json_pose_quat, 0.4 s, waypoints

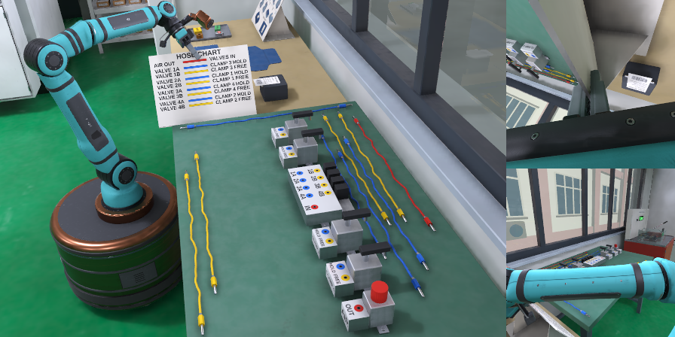R 352 331 202, 65 -14 -75, -42 75 -50, 3. Base. Camera 1336 -1521 1001, -32 77 -55, 94 34 -7
{"arm": {"position": [0.352, 0.331, 0.202], "rotation": [0.305, -0.302, 0.885, -0.181], "gripper": 0.003}, "base": [0.000, 0.000, 0.000]}

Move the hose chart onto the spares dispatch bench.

{"arm": {"position": [0.352, 0.331, 0.195], "rotation": [0.306, -0.302, 0.884, -0.183], "gripper": 0.004}}
